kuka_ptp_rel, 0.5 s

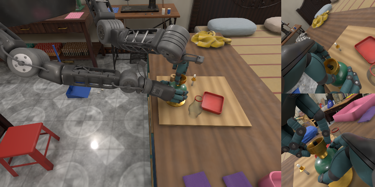R joints 43 -13 -59 43 21 -11 83, 611 272 82, 5 89 -46, 100 -5 0, 73, tips 15 3 124, 21 91 125, 4 91 125, -12 84 122. L joints 46 -12 5 62 -52 -116 97, 613 270 143, 1 0 -100, 34 -94 0, 40, tips 16 -19 124, 24 -76 126, 6 -73 125, -10 -43 55. Torso joints 373. Base. Camera 870 -175 541, -53 47 -70, 68 73 -2

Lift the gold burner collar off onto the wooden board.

R: PTP_REL {A1 -0.03, A2 -0.04, A3 0.09, A4 0.08, A5 -0.10, A6 -0.09, A7 0.02}
R: GRIP(58.4)
R: SET_thumb({thumb_x 0.4, thumb_y 1.3, thumb_z 0.7})
R: SET_index({index_x -0.3, index_y 0.9, index_z 0.8})
L: PTP_REL {A1 -3.33, A2 3.85, A3 -6.88, A4 12.36, A5 4.29, A6 0.24, A7 -17.14}
L: GRIP(25.3)
L: SET_thumb({thumb_x -1.4, thumb_y 3.4, thumb_z 0.5})
L: SET_index({index_x -0.7, index_y -1.2, index_z 0.7})
L: SET_middle({middle_x 1.0, middle_y -0.9, middle_z 0.9})
